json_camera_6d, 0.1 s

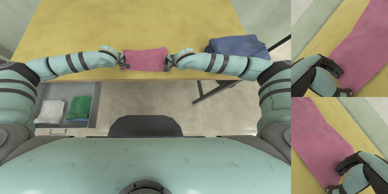R 136 -188 596, 0 31 95, -17 -94 30, 34, tips 13 16 105, 18 63 106, 3 62 105. L -138 -201 600, 0 31 95, -7 95 -31, 34, tips 13 -16 104, 18 -63 105, 3 -63 105. Base. Head 0 63. Camera 1321, 0 -32 -95
{"right": {"position": [0.136, -0.188, 0.596], "rotation": [-0.986, 0.157, -0.053, -0.166, -0.938, 0.303], "gripper": 0.034, "thumb": [0.013, 0.016, 0.105], "index": [0.018, 0.063, 0.106], "middle": [0.003, 0.062, 0.105]}, "left": {"position": [-0.138, -0.201, 0.600], "rotation": [0.997, 0.068, -0.019, -0.071, 0.948, -0.309], "gripper": 0.034, "thumb": [0.013, -0.016, 0.104], "index": [0.018, -0.063, 0.105], "middle": [0.003, -0.063, 0.105]}, "base": [0.000, 0.000, 0.000], "head": [-0.001, 1.100]}

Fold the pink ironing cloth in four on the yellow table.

{"right": {"position": [0.135, -0.188, 0.599], "rotation": [-0.986, 0.157, -0.053, -0.166, -0.938, 0.303], "gripper": 0.034, "thumb": [0.013, 0.016, 0.105], "index": [0.018, 0.063, 0.106], "middle": [0.003, 0.062, 0.105]}, "left": {"position": [-0.138, -0.200, 0.602], "rotation": [0.997, 0.068, -0.019, -0.071, 0.948, -0.309], "gripper": 0.034, "thumb": [0.013, -0.016, 0.104], "index": [0.018, -0.063, 0.105], "middle": [0.003, -0.063, 0.105]}, "base": [0.000, 0.000, 0.000], "head": [-0.002, 1.099]}
